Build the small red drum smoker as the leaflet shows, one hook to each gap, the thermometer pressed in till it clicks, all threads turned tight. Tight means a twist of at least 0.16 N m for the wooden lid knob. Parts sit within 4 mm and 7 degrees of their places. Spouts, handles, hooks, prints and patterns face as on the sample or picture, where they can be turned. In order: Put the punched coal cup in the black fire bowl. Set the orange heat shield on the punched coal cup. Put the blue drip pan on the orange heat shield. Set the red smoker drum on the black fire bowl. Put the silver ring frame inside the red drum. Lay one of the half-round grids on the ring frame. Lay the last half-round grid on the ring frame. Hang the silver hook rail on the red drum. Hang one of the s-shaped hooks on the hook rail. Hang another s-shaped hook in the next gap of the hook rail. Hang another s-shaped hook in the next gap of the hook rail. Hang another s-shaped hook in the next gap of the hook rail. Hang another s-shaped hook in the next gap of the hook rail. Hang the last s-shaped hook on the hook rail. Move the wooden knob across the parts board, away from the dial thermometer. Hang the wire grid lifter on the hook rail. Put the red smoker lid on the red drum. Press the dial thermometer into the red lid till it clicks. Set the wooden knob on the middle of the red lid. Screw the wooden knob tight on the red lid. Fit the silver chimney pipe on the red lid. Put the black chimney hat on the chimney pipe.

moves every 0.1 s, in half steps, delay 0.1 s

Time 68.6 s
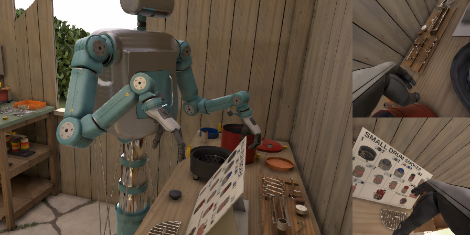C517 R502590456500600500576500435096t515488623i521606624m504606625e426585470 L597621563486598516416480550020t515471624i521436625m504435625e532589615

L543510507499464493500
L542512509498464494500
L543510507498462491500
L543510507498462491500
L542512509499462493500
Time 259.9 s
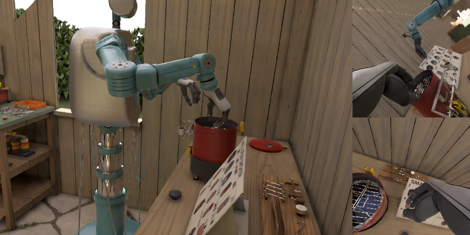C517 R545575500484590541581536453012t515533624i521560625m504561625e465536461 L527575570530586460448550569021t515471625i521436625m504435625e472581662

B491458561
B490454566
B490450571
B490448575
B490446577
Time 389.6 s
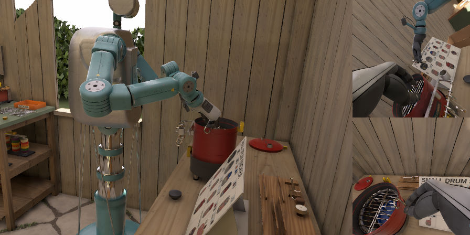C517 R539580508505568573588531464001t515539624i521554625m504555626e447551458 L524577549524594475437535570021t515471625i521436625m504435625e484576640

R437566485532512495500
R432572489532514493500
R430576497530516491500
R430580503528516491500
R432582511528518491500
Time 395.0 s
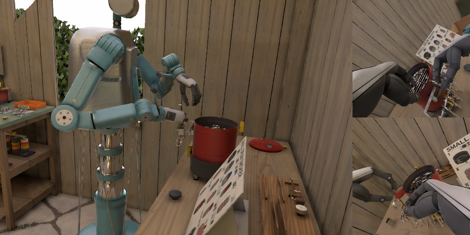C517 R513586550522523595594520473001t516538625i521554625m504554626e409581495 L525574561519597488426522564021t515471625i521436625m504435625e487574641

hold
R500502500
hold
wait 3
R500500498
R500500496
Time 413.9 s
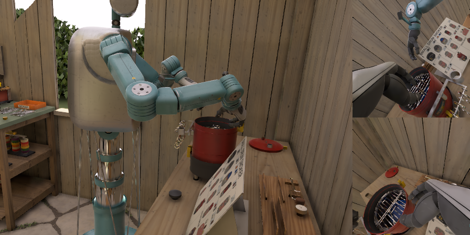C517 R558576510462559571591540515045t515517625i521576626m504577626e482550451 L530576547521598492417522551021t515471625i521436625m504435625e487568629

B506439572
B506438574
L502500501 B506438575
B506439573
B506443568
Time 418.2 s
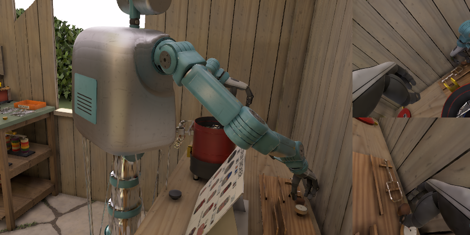C517 R630639483500600500594500535045t515517625i521576626m504577626e555561434 L583572557531595498406531512021t515471625i521436625m504435625e487546603

R500520500t500505500i500497500m500497500
R502514501t500507500i500491500m500491500
Ri500492500m500489500
Rt500506500m500494500
Rt500505500i500496500m500496500
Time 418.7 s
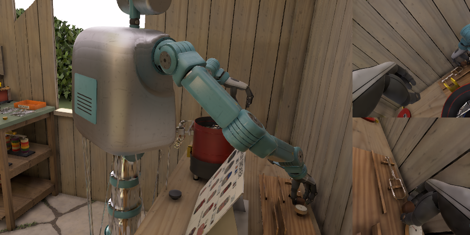C517 R630644483500600500594500535032t515522625i521570626m504570626e555563436 L583572557531595498406531512021t515471625i521436625m504435625e487546603

Rt500501500i500499500
Rt500505499i500496499m500496499
Rt500510497i500493498m500495498
Rt501513497i500491498m500495498
Rt501513497
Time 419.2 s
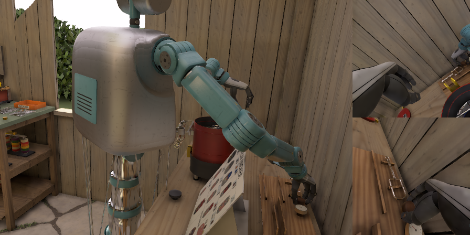C517 R630644483500600500594500535027t515525624i521567625m504566626e555563436 L583572557531595498406531512021t515471625i521436625m504435625e487546603

Rt501514497i499491498m500494498
hold
hold
R500480500
R499462502500498500500
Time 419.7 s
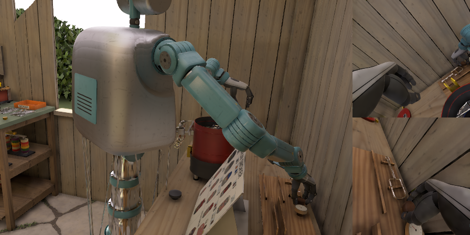C517 R630644483500600500594500535026t515525625i521566625m503566625e555563436 L583572557531595498406531512021t515471625i521436625m504435625e487546603

R493458508500492500500
R485468514500484500500
R480480523500474500500
R475488529502468501500
R474490533502464501500
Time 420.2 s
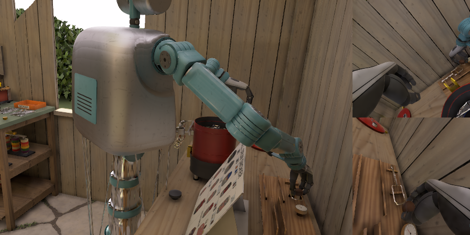C517 R627635487500600500588500548026t515525625i521566625m503566625e556557431 L583572557531595498406531512021t515471625i521436625m504435625e487546603

R473494532500464500500
R473496532500464500500
R471498533500464500500
R473498535500464500500
R473502532502464501500
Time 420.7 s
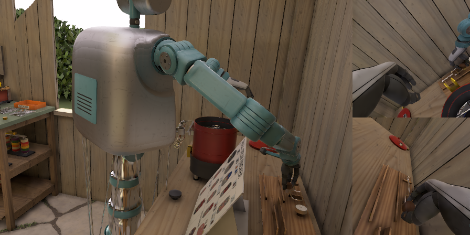C517 R619634495500600500567500574026t515525625i521566625m503566625e559554431 L583572557531595498406531512021t515471625i521436625m504435625e487546603

R473506532502464501500
R475510529500466500500
R479518524500474500500
R486526517500482500500
R493532508500490500500
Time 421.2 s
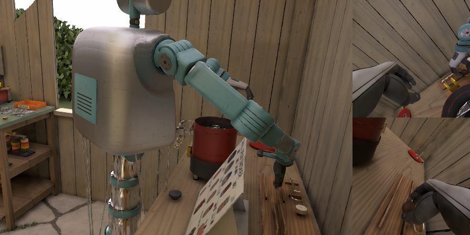C517 R613636502500600500545500589026t515525625i521566625m503566625e560556434 L583572557531595498406531512021t515471625i521436625m504435625e487546603

R497532503
R500524500
R500516500
R500508500
R500504500
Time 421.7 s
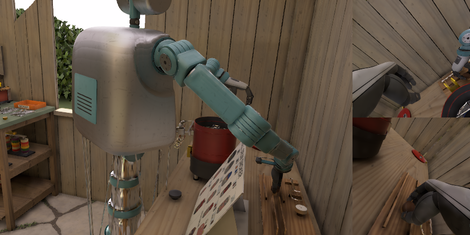C517 R612643504500600500541500591026t515525625i521566625m503566625e559561438 L583572557531595498406531512021t515471625i521436625m504435625e487546603

hold
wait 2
Rt500507498i500496499m501497499
Rt499500500i500499500m500499500
Rt500499500i500501500m500501500
Rt500499500i500502500m500502500
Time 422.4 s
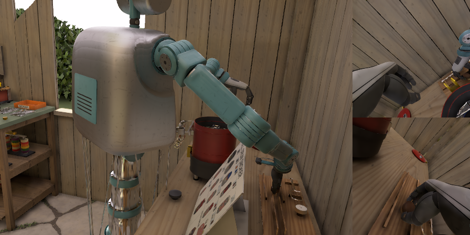C517 R613644503500600500541500591028t515523625i521566626m504566626e559561438 L583572557531595498406531512021t515471625i521436625m504435625e487546603

Rt500499500i500503500m500503500
Rt500498500i500503500m500503500
Rt500496500i500506500m500506500
Rt500497500
R500492500t500499500i500503500
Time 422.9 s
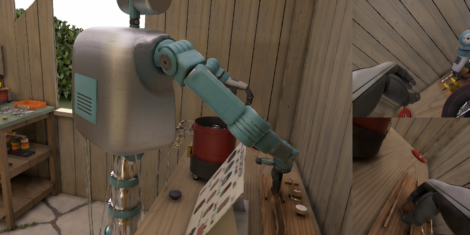C517 R613644503500600500541500591036t515520625i521572626m504571626e559561438 L583572557531595498406531512021t515471625i521436625m504435625e487546603

R500476500
R507466495t500507500i500493500m500494500
R517466486i500489500
R534472476500498500500t500507500i500494500
R548482465500496500500t500506500i500494500m500494500
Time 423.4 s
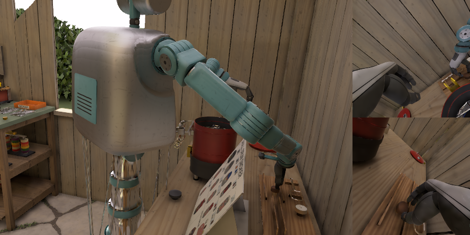C517 R615637501500600500541500591027t515525625i521566626m504568626e560557436 L583572557531595498406531512021t515471625i521436625m504435625e487546603

R557492462498494499500t500505500m500495500
R557502462498490496500t500504499i500495499m500498499
R548510465498486496500t500502500i500499500m500498500
R536512473498488496500
R524508484498492496500
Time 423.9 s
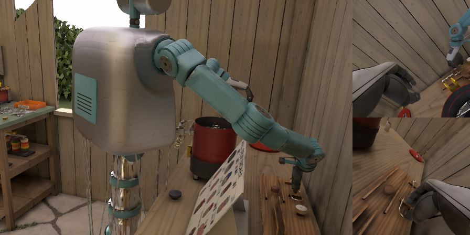C517 R629637492502600499533500594017t515531624i521562625m504564625e562559442 L583572557531595498406531512021t515471625i521436625m504435625e487546603

hold
R501500498500498500500
hold
hold
hold
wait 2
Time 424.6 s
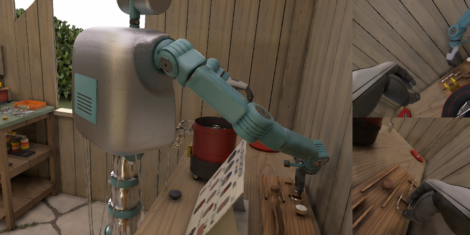C517 R631637490503600499531500595017t515531625i521562626m504563626e564560446 L583572557531595498406531512021t515471625i521436625m504435625e487546603

R501516498
R501532498
R500536500
R500530500498502499500
R498526499
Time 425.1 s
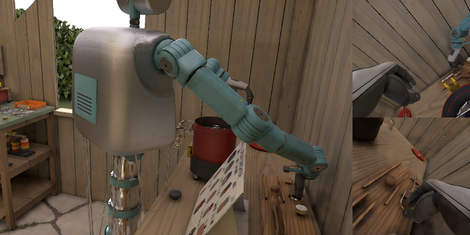C517 R631643490503600499531500595017t515531625i521562626m504563626e564563451 L583572557531595498406531512021t515471625i521436625m504435625e487546603

R500522500
R503518500
R500516500t500504500i500496500m500496500
R500512500t500506500i500494500m500494500
hold
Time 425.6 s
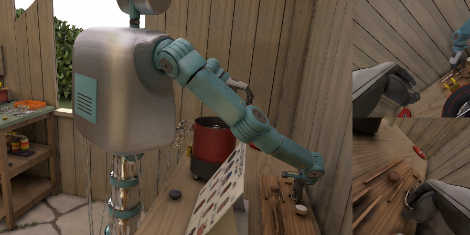C517 R631648490504600499532500595014t515532625i521561626m504561626e564565456 L583572557531595498406531512021t515471625i521436625m504435625e487546603

Rt500504499i500496499m500498499
Rt500504499i500496499m500498499
Ri500496499
hold
hold
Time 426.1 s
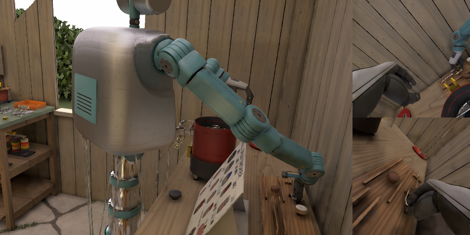C517 R631648491504600499532499595003t515538624i521557626m504557625e564565457 L583572557531595498406531512021t515471625i521436625m504435625e487546603

hold
hold
R497504495
hold
hold
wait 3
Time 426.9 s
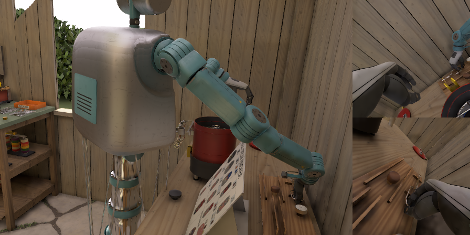C517 R631648490504600499532500595002t515538624i521555625m504556625e564565457 L583572557531595498406531512021t515471625i521436625m504435625e487546603

R500482500
R502458501
R502438507e501470443
R500432513e505464449
R502432520e507464461
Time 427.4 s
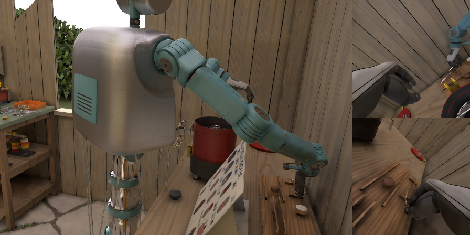C517 R631640491504600498532500595002t515539624i521555625m504556625e564562449 L583572557531595498406531512021t515471625i521436625m504435625e487545603

R505432525i500499500
R508434531
R510436535
R511438539t500501500m500499500
R512442542
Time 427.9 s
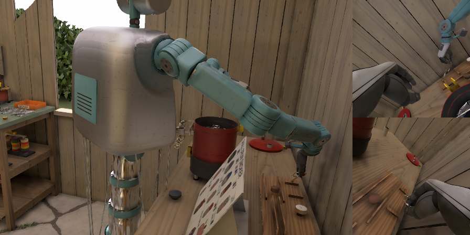C517 R633621499504600498532500595001t515539624i521554625m504556625e566553443 L583572557531595498406531512021t515471625i521436625m504435625e487545603

R512446547
R513450553t500501500i500499500
R514454557m500499500
R514460560
R515464563t500501500
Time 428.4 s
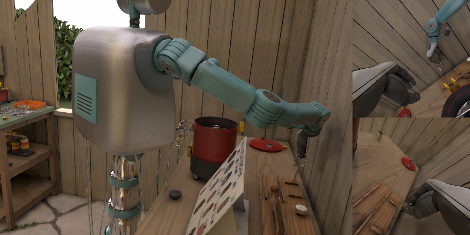C517 R636608512503600499532500595000t515540624i521554625m504555625e571550449 L583572557531595498406531512021t515471625i521436625m504435625e487545603

R516468564m500499500
R516474564i500499500
R516478564i500498499m500498499
R513484556t500501499
R509488542
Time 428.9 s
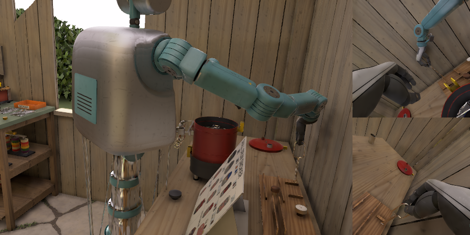C517 R640601529503600499532500595000t515540624i521553625m504554625e575548464 L583572557531595498406531512021t515471625i521436625m504435625e487545603

R506494521
hold
hold
Rt500502500
hold
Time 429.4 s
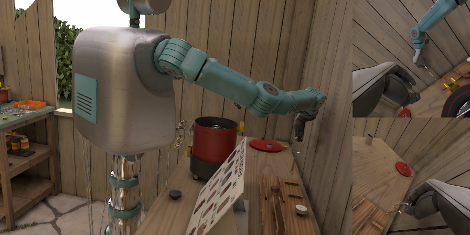C517 R641600533503600499532500595000t515540623i521552625m504553625e576547470 L583572557531595498406531512021t515471625i521436625m504435625e487545603

hold
R489478501500502500500t500503499i499498499
R477454502500504500500
R466432503500506500500t500504499m501499500
R461422503500508500500i500497499e504474453
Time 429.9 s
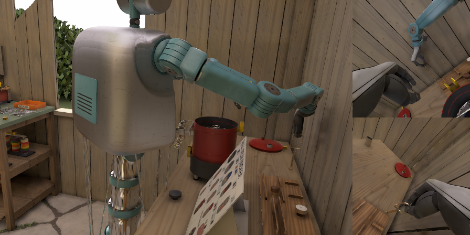C517 R638593533504600499533500594000t515541624i521552625m504553625e576547466 L583572557531595498406531512021t515471625i521436625m504435625e487545603

R459416505500510500500t501505499m500498500
R459416505502510501500t501505498i500496499
R459416505502508501500t501505498
R459416505502508501500m500499499
R459416505499510502500
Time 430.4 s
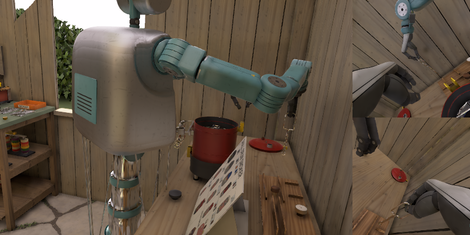C517 R627571534504600499541499591000t515543623i521552625m504552625e577540456 L583572557531595498406531512021t515471625i521436625m504435625e487545603

R459416507499510502500
R461416506500508500500
R459416505500508500500
R458416503500510500500
R459420505502508501500
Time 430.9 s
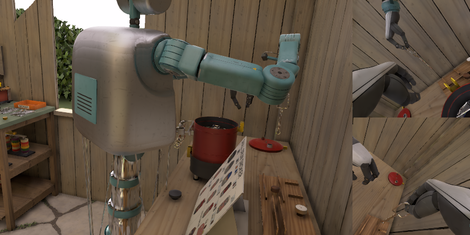C517 R617549536504600498549500587000t515543623i521552625m504552624e578533455 L583572557531595498406531512021t515471625i521436625m504435625e487545603

R468436504500506503500
R479454503499504502500
R489476501
hold
hold
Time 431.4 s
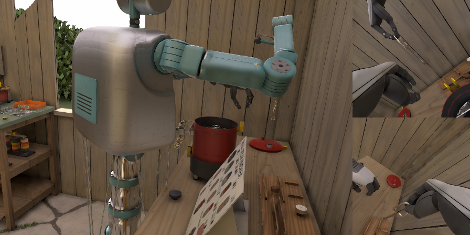C517 R610537536503600498553500585000t515543623i521552625m504552624e580528459 L583572557531595498406531512021t515471625i521436625m504435625e487545603

hold
B500502498
B500506493
B500513485
B500521476
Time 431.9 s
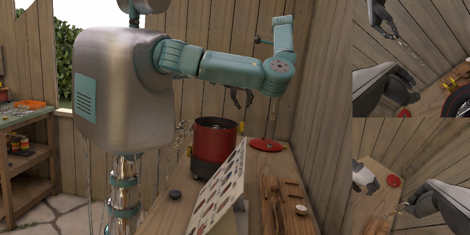C517 R610537536503600498553500585000t515543623i521552625m504552624e579528458 L583572557531595498406531513021t515471625i521436625m504435625e487545604

R497498503 B501528468
B501534460
B502540453
B502546447
B503551441
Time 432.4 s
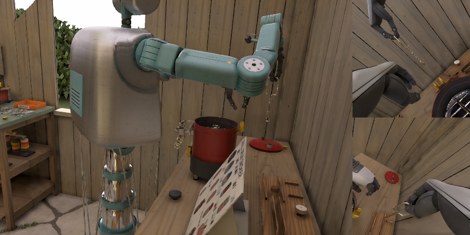C517 R601537527503600498566500575000t515543623i521552625m504552624e561528456 L577572552530595493409531528021t515471625i521436625m504435625e489545612

B503555436
B504559431
B504563427
B504565424
B505567422
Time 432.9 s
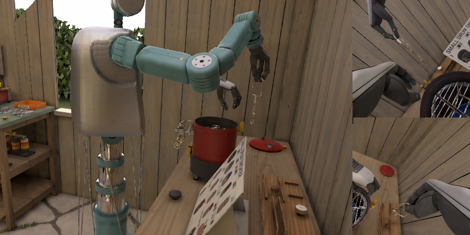C517 R582537518502600497583500556000t515543623i521552625m504552624e526528459 L566572547527595485419531550021t515471625i521436625m504435625e496545628

B505569420
B505570419
B505569419
B505568420
B505567422
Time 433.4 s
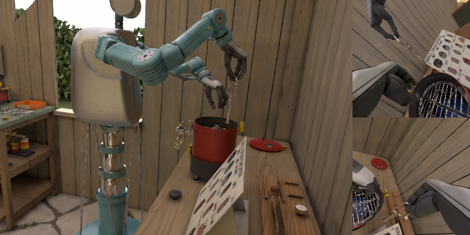C517 R557536513501600497596500528000t515543623i521552625m504552624e486528473 L551572546522595478439531573021t515471625i521436625m504435625e509545644

B505565424
B504561428
B504558432
B503554437
B502549443
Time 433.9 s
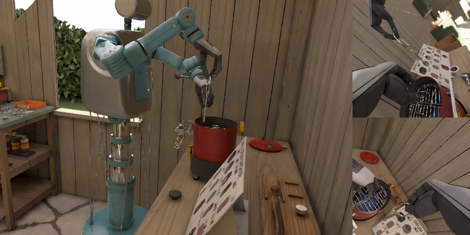C517 R535537515500600496600500500000t515543623i521552625m504552624e455528497 L538572548515595472461531587021t515471625i521436625m504435625e525545654

B502544449
B502538455
B501532462
B500525470
B500519479
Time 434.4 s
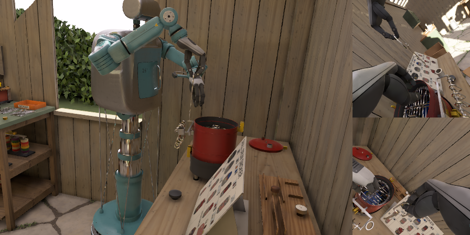C517 R521537519499600496598500482000t515543623i521552625m504552624e438528518 L531572552509595470477531592021t515471625i521436625m504435625e537545658

B500512487
B500505494
hold
hold
hold
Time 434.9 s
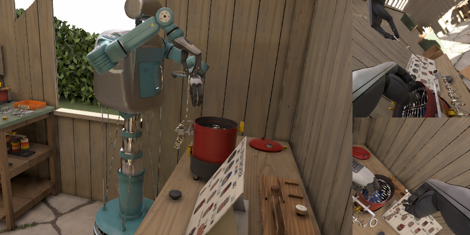C517 R519537520499600496598500479000t515543623i521552625m504552624e435528523 L529572552508595470480531593021t515471625i521436625m504435625e540545659

hold
R494508510502504499500
R487516517504510500500
R483520519504512500500
R487520517503510501500
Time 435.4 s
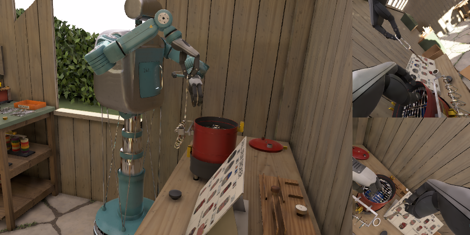C517 R517539522499600498597500475000t515543623i521552625m504552624e433528523 L529572552508595470480531593021t515471625i521436625m504435625e540545659

R491520512502506499500
R493522508502504499500
R496520505
R497518502503502501500
R498512501
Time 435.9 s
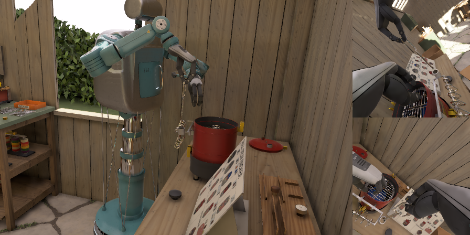C517 R515544525500600500595500470000t515543623i521552625m504552624e429531523 L529572552508595470480531593021t515471625i521436625m504435625e540545659

R500504500500500500500
hold
hold
hold
hold
